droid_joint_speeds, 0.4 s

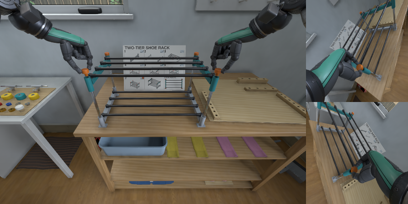R joints 87 46 -41 82 82 -87 -10, 606 -234 296, 4 5 -100, 77 64 6, 9, tips 15 29 124, 16 61 126, 7 45 63, -10 43 56, -22 42 51. L joints 82 44 -33 83 78 -91 -12, 602 245 296, 4 -6 -100, -77 64 -7, 10, tips 15 -29 124, 15 -62 125, 7 -45 63, -10 -43 57, -21 -42 51. Torso joints 208. Base. Head 0 27. Camera 167 0 470, 80 0 -60, 0 -100 0

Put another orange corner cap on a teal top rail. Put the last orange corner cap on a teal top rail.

[-0.05, 0.02, 0.00, 0.03, 0.00, 0.03, 0.00, 1.00, 0.000, 0.000, 0.000, 0.000, 0.000, 0.000, 0.000, 0.000, 0.000, 0.000, 0.000, 0.000, 0.000, 0.000, 0.000, -0.02, 0.00, -0.01, -0.02, 0.00, -0.01, 0.00, 1.00, 0.000, 0.000, 0.000, 0.000, 0.000, 0.000, 0.000, 0.000, 0.000, 0.000, 0.000, 0.000, 0.000, 0.000, 0.000, 0.000, 0.000, 0.000, 0.000, 0.00, 0.00]
